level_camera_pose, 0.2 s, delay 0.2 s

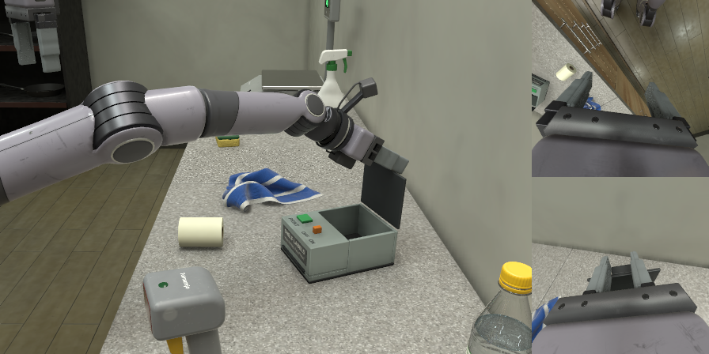R 227 312 842, 81 49 32, 36 0 -93, 36. L -407 156 917, 0 100 0, -71 0 70, 94. Camera 1361, 0 38 92, 100 -1 0
R557578460581549532536500407036 L398539479500600500429500570094

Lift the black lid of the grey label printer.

R557578461581549532537501407048
